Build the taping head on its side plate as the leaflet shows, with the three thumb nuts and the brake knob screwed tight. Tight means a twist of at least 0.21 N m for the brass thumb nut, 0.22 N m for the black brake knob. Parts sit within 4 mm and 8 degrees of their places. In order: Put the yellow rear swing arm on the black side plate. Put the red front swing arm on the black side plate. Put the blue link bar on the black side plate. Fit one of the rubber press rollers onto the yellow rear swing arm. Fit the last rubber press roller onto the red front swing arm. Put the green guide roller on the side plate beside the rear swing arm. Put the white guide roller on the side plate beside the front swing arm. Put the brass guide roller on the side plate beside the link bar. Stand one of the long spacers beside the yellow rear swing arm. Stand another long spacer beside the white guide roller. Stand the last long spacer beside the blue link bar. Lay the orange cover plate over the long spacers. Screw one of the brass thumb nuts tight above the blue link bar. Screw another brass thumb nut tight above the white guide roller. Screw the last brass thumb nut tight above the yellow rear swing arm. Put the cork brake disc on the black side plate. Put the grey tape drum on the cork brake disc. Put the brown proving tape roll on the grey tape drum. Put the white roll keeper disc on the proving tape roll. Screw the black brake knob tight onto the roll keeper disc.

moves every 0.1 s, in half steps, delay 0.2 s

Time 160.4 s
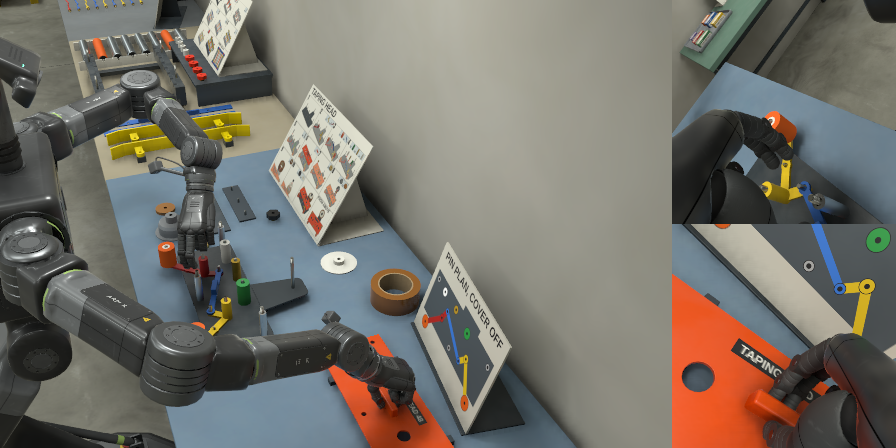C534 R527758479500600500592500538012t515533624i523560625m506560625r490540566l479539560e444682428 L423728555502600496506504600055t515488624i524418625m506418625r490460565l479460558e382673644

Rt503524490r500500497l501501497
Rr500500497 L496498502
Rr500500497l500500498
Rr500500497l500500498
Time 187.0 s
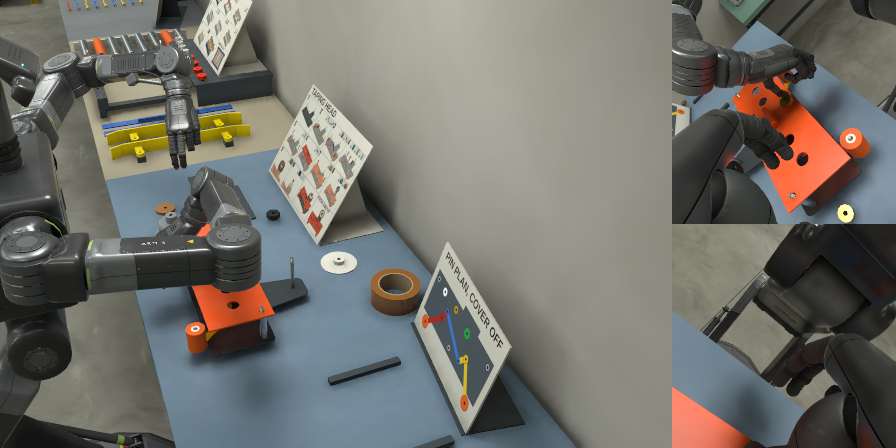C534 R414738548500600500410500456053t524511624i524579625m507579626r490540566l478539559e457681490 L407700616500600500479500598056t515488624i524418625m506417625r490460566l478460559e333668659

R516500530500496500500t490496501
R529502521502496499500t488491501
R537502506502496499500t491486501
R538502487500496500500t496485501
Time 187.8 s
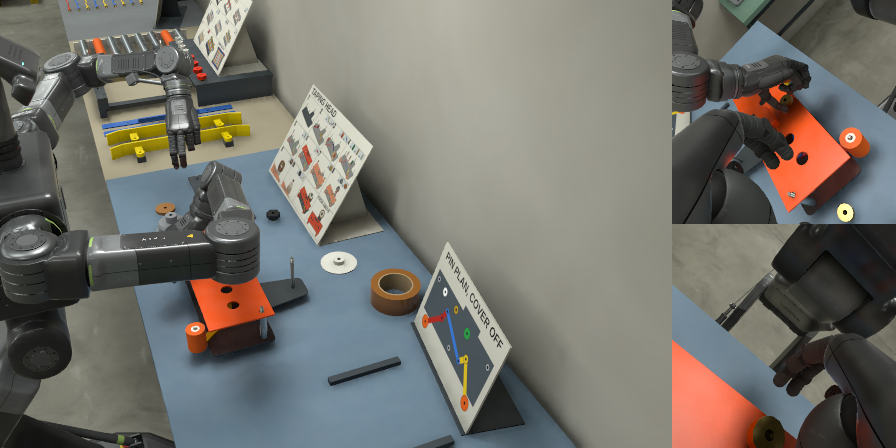C534 R418738553500600500413500451053t506511624i524579625m507579626r490540566l478539559e456681494 L407701616500600500479500598056t515488624i524418625m506417625r490460566l478460559e333667659

R477498474500498500500t509508501
R468498485500496500500t506512501
R465498502t502514500
R466498518498496501500t497514500
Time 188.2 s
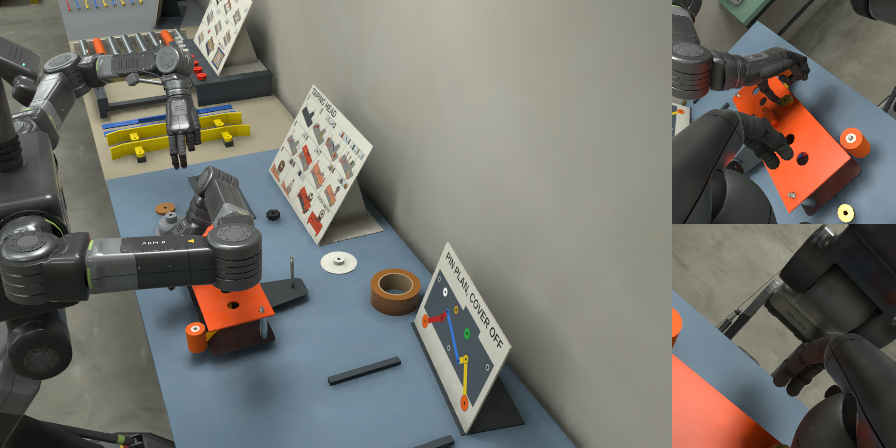C534 R417738547500600501414501449061t518503624i524579625m507579626r490540566l478539559e457681490 L407700616500600500479500598056t515488624i524418625m506417625r490460566l478460559e333668659

R477500530500496500500t495511499
R494500537500494500500t493504500
R513500534t491499500
R530500523500496500500t491494500e494496519
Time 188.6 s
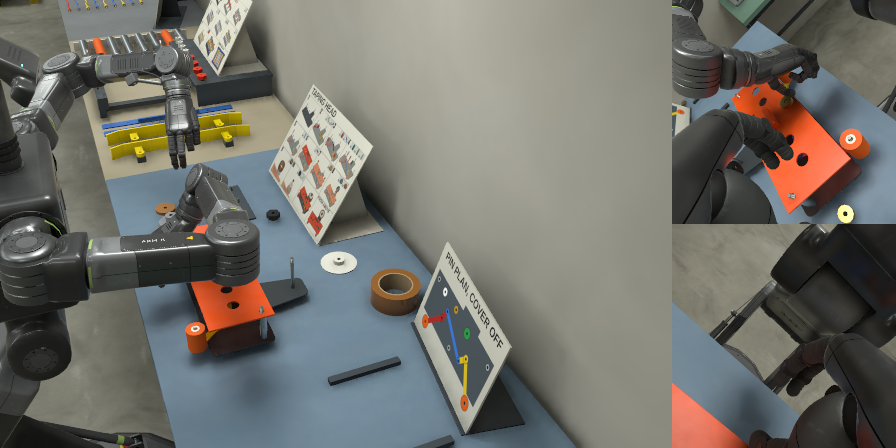C534 R412738550501600500415501447042t522522624i524579625m507579626r490540566l478539559e456681494 L407700616500600500479500598056t515488624i524418625m506417625r490460566l478460559e333668659

R539500507500496500500t493491501e499492503
R544500489500496500500t496489501e503492489
R536500474500496500500t500490501
R527500461t505492501
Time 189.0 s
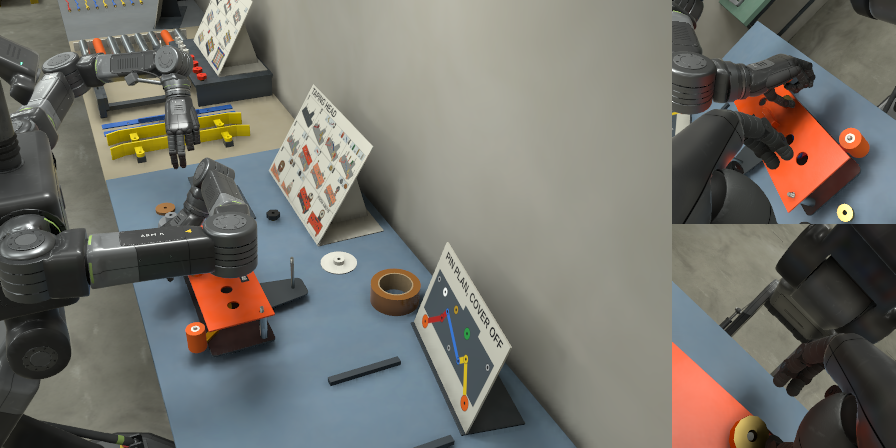C534 R416738554500600500417500445043t509521623i524579625m507579626r490540566l478539559e454681498 L407700616500600500479500598056t515488624i524418625m506417625r490460566l478460559e333667659

R508498455500496500500t508497501
R491498457t510502501
R474498468500496500500t508506500
R464498483t505509500
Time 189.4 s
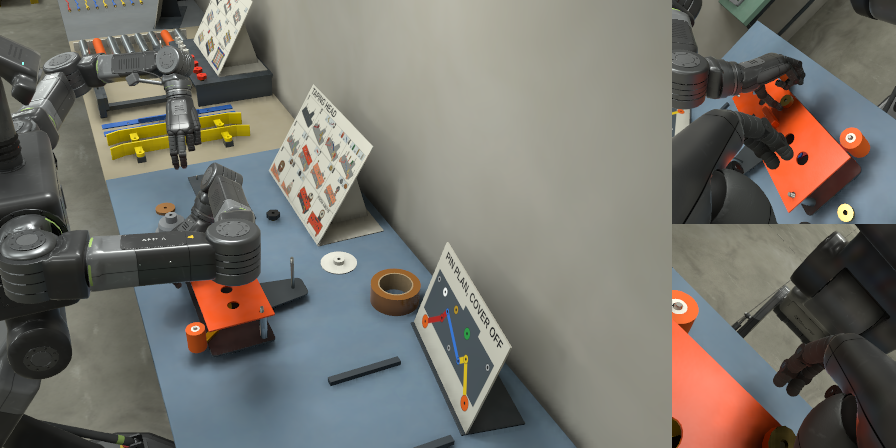C534 R420738548500600500418500442059t511505624i524579625m507579626r490540566l478539559e456681493 L407701616500600500479500598056t515488624i524418625m506417625r490460566l478460559e333667659

R462498502500496500500t501508500
R467498519500496500500t498507500e492498533
R478500532500496500500e490496541
R493500538500496500500t493500500
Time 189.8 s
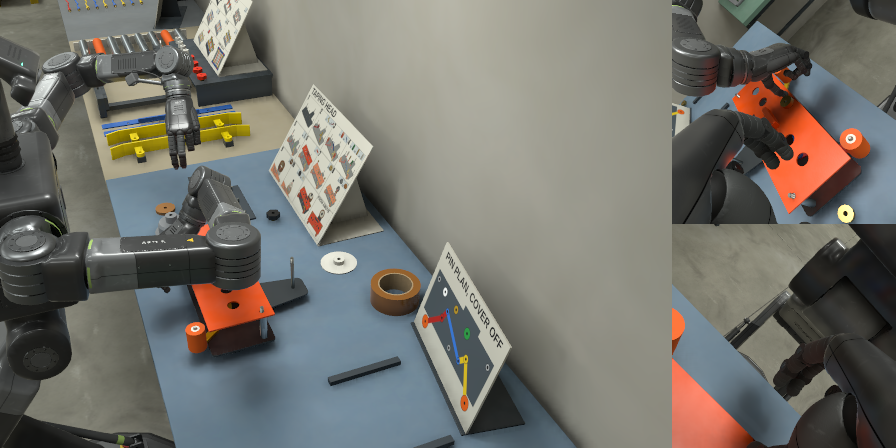C534 R414738546500600500419500441050t523514624i524579625m507579626r490540566l478539559e456681491 L407700616500600500479500598056t515488624i524418625m506417625r490460566l478460559e333667659

R510500536t491496500
R526500529501496502500t489491500
R540500511500496500500t494490500
R543500491500496500500t497491500
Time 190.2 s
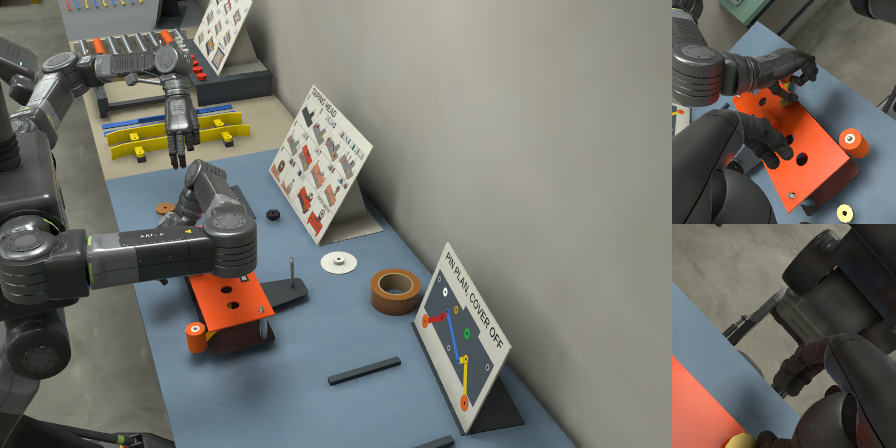C534 R412738552500600500420500439041t517523624i524579625m507579626r490540566l478539559e454681499 L406700616500600500479500598056t515488624i524418625m506417625r490460566l478460559e332667659

R536498474502496499500t501493501
R524498463502496499500t503497501
R506498459500496500500t505501501e508492473
R489498461500496500500t505504500
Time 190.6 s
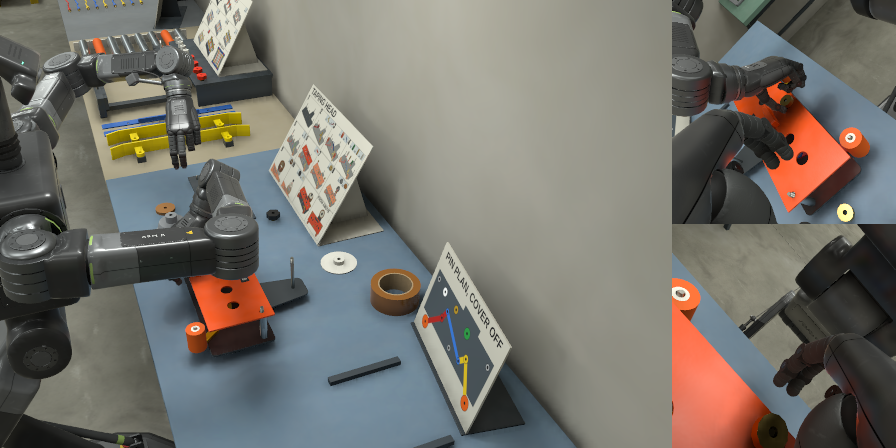C534 R421738552500600501423500437055t510509624i524579625m507579626r490540566l478539559e455681497 L407701616500600500479500598056t515488624i524418625m506417625r490460566l478460559e333667659

R475498470500496500500t503506500
R465496484500496500500t501507500
R462498502t499506500
R464498517500496500500
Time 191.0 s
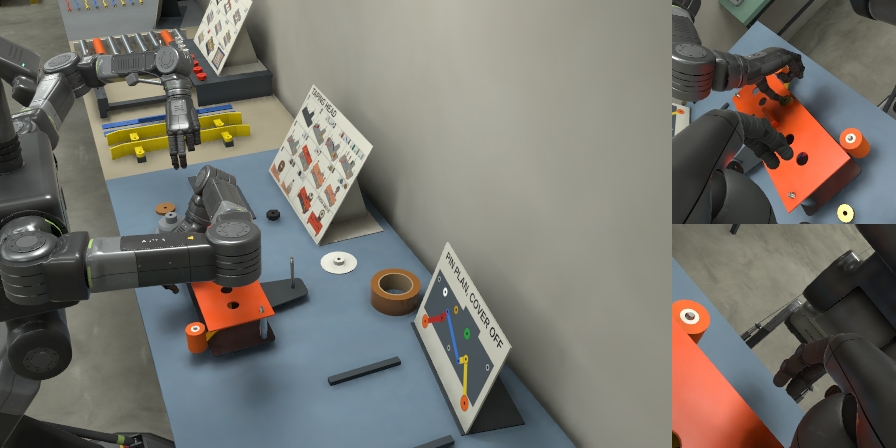C534 R419738545500600501424500435054t516510624i524579625m507579626r490540566l478539559e456680492 L407701616500600500479500598056t515488624i524418625m506417625r490460566l478460559e333668659

R471498531t492506499
R482498539501494502500t491507500
R499500541501494502500t486501500
R517500536501492502500t484494501
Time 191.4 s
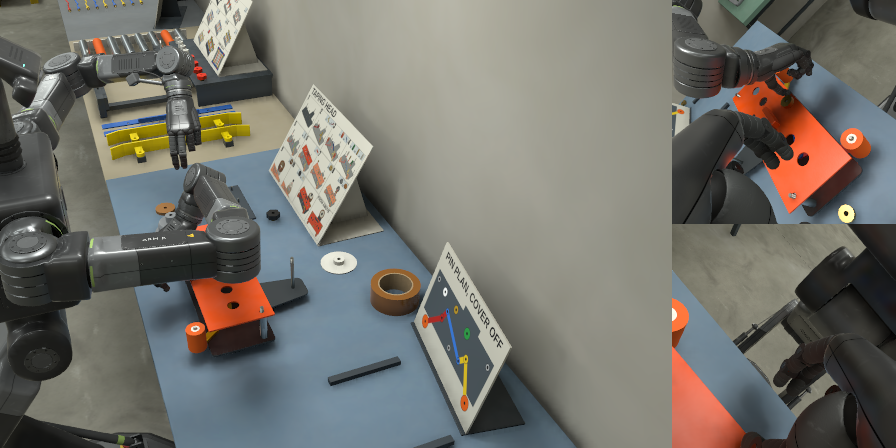C534 R414738547501600500425500434044t528520624i524579625m507579626r490540566l478539559e455681496 L407700616500600500479500598056t515488624i524418625m506417625r490460566l478460559e333668659

R533502521t483488501e496494513
R545504504500496500500t487483501
R546502497500496500500t495485500
R539498505t500491500
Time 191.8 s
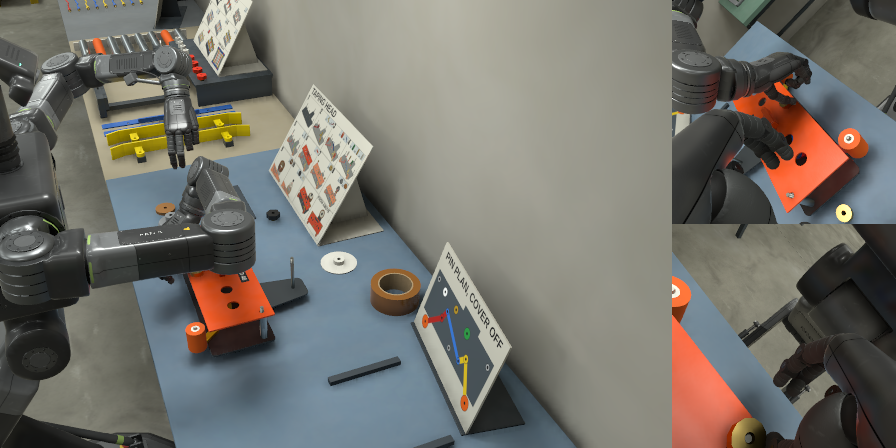C534 R416738553500600500427500431044t509520624i524579625m507579626r490540566l478539559e454681501 L406700617500600500479500598056t515488624i524418625m506417625r490460566l478460559e332668659

R524496512t506498501
Rt508503501
R499498503t507504501
Rt504503500
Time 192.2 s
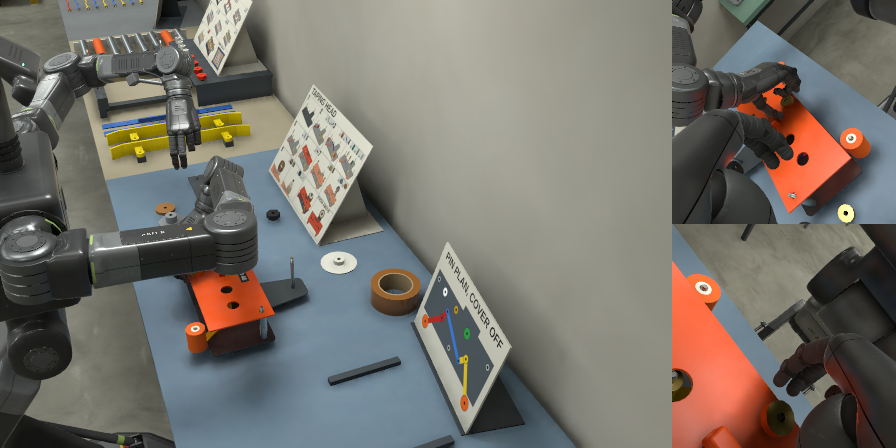C534 R423738554499600500428500430054t507510624i524579625m507579626r490540566l478539559e454680501 L407700616500600500479500598056t515488624i524418625m506417625r490460566l478460559e333667659

hold
R501498497t501502500i500497500m499497500
Rt501505500i500495500m499494500
R502498499i500495500
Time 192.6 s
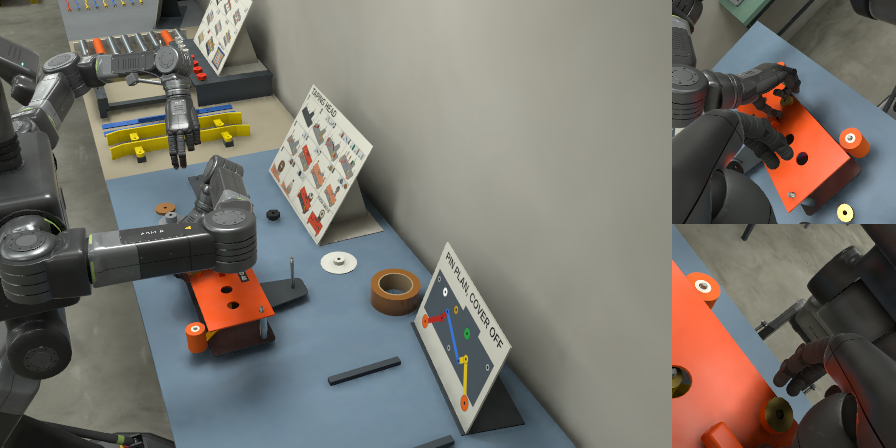C534 R423738555500600500428500430050t514514624i524579625m507579626r490540566l478539559e454680501 L407700616500600500479500598056t515488624i524418625m506417625r490460566l478460559e333667659

Rt500505500i500495500m500494500
Rt500504500i500495500m500494500
Rt500504500i500495500m500494500
Rt500504500i500495500m500494500
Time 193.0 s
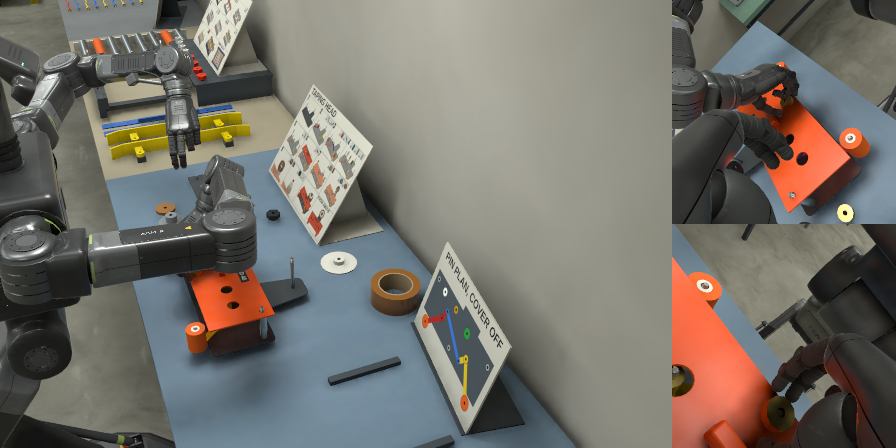C534 R424738555500600500428500430039t515519624i524573625m506573626r490540566l478539559e454680501 L407700616500600500479500598056t515488624i524418625m506417625r490460566l478460559e333667659

Rt500504500i500495500m500494500
Rt500505500i500495500m500499499
Rt500505500i500495500m500500499
Rt500505500i500494500
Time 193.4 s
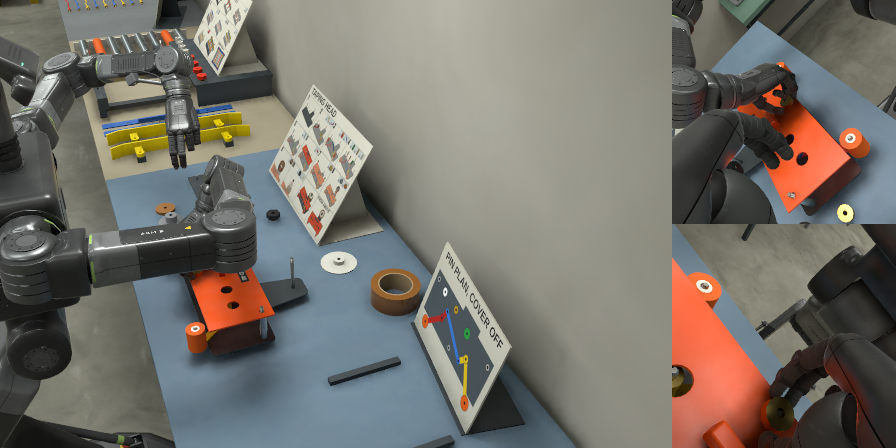C534 R424738555500600500428500430027t515524624i524566625m506566626r490540566l478539559e454680501 L407700616500600500479500598056t515488624i524418625m506417625r490460566l478460559e333667659

Rt500502500i499500500
Rt501510497i498494498m500494498r500500499
Rt502521493i498488496m500489496r500500497l501500498
Rt503528489i498483494m500485494
Rr500500497l501500497
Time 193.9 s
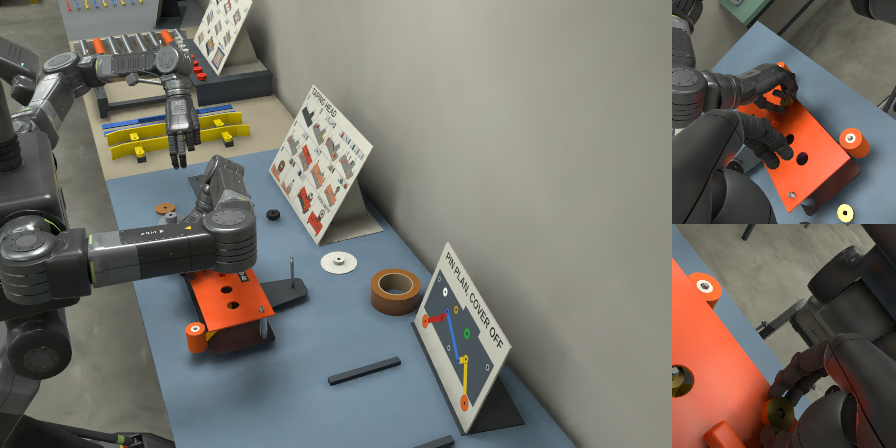C534 R424738555500600500428500430022t515529624i524564626m506566625r490540565l478539559e454680501 L407701616500600500479500598056t515488624i524418625m506417625r490460566l478460559e333667659

R499498498502504499500t502524492i497485495r500500497
R499498498502520499500t501519494i497488496m499489496l500500498
R499498498500538500500r500500497l500500498
R499498498500548500500t502522492i497487495m499487495l500500498e509500470
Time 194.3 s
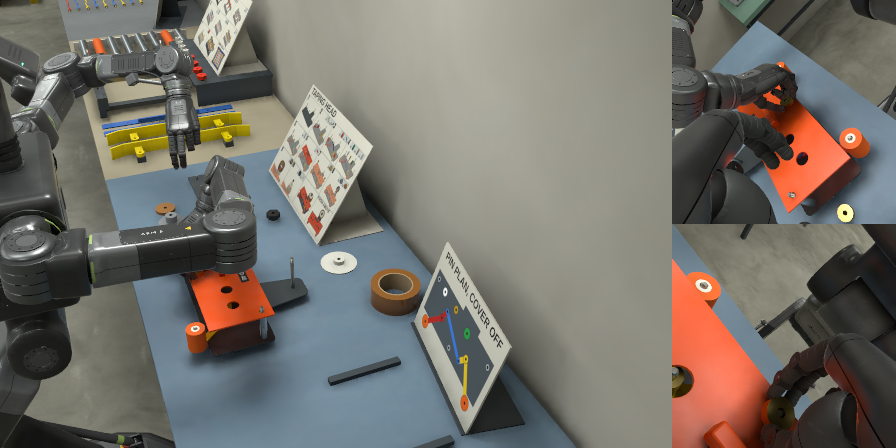C534 R424738555500600500427500432020t516530624i525563625m507566625r490540561l479540556e454680501 L407700616500600500479500598056t515488624i524418625m506417625r490460566l478460559e333667659

R497498499500550500500t504525491i497486495m499485494r500501497l500501498
R498498501502552499500t507528489i497485495m499484493l500501498
R496498502502552499500r500501498l500501498
R496498502502540499500t509528489
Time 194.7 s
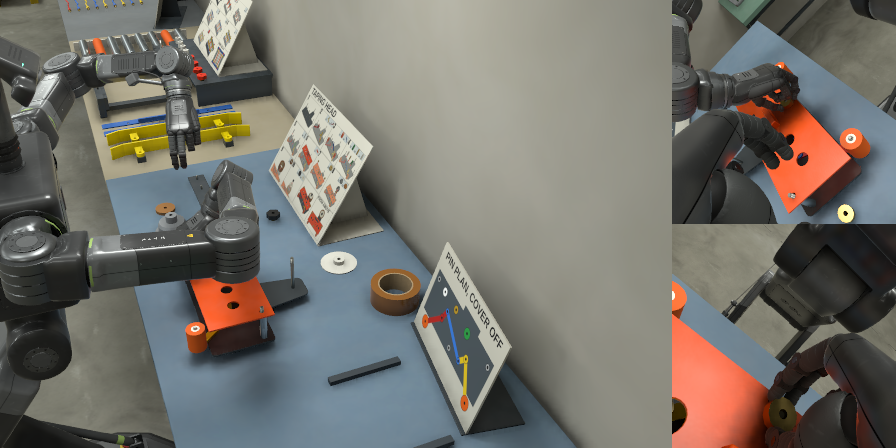C534 R424738554500600499410500457020t511530624i524562625m507566625r490541558l479540553e455681495 L407700616500600500479500598056t515488624i524418625m506417625r490460566l478460559e333667659

R499498503501528502500m498483493r499501499l500501499e504496478
R499498503501522502500
R499498498500498500500t511528489i497487495r499501499
hold
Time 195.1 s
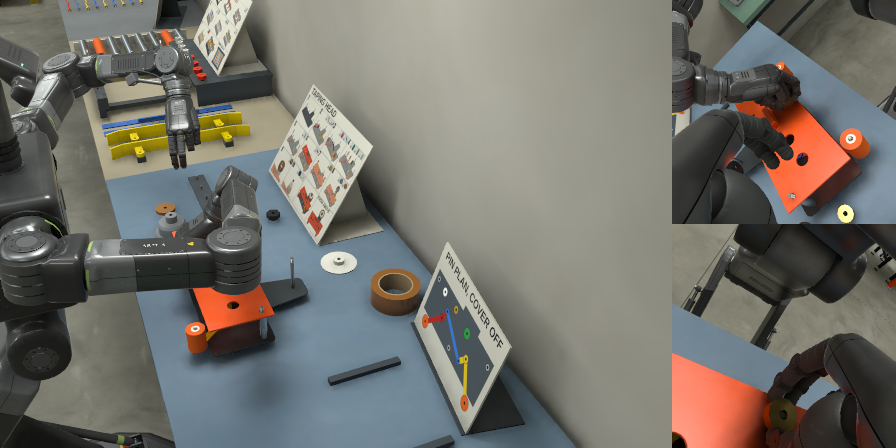C534 R424738554500600499402500480019t510530624i524561625m506567625r490542557l478541551e457681489 L407700616500600500479500598056t515488624i524418625m506417625r490460566l478460559e333667659

hold
hold
R499498498t511528489i497486495r500501500
R497498499502504499500
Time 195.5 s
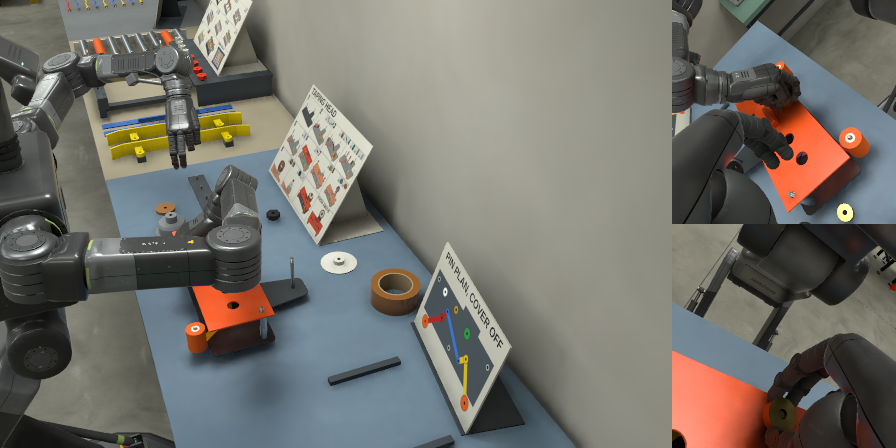C534 R424738554500600499403500477019t511530624i524562625m505566625r490542556l478542551e457681489 L407701616500600500479500598056t515488624i524418625m506417625r490460566l478460559e333667659

R497498499502522499500
R499498498500540500500
R499498498500536500500t512529489
hold
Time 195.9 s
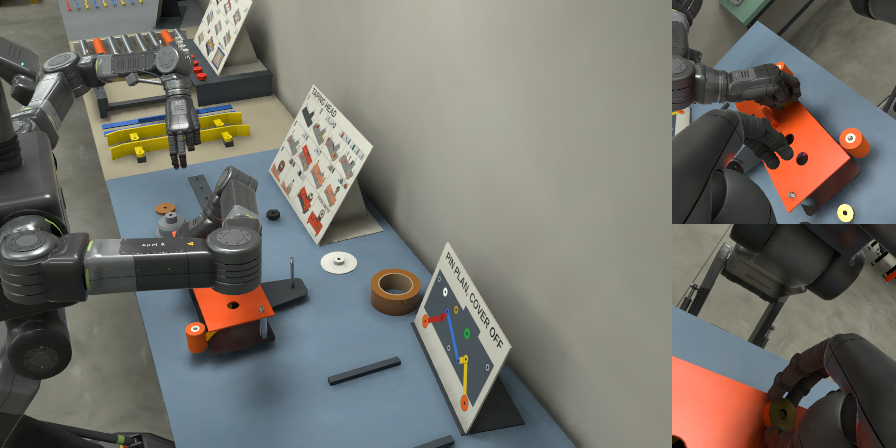C534 R424738554501600500402501481019t512530624i524562625m505566625r490543556l478542551e457681488 L407701616500600500479500598056t515488624i524418625m506417625r490460566l478460559e333667659

R498498501
hold
hold
Rt508517495i498492497m500491496 L506522495500474500500
R498496501t501502500i500499500m500499500 L512546489500448500500
